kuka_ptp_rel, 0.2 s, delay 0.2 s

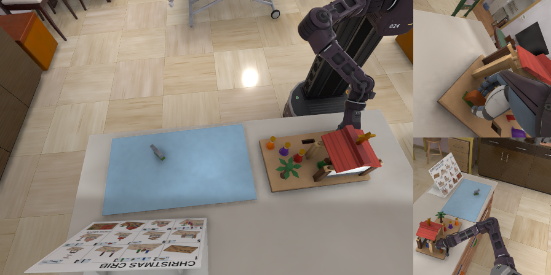R joints 104 64 -123 106 49 -52 55, 526 -326 794, 0 -24 -97, 100 3 -1, 28, tips 12 19 104, 20 59 106, 5 60 105, -9 34 51, -18 34 46. Torso joints 534. Base. Camera 929 -825 1597, -48 -3 -87, 7 99 -7

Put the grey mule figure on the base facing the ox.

PTP_REL {A1 2.22, A2 0.58, A3 0.83, A4 0.79, A5 2.60, A6 -1.86, A7 -2.26}
GRIP(27.5)
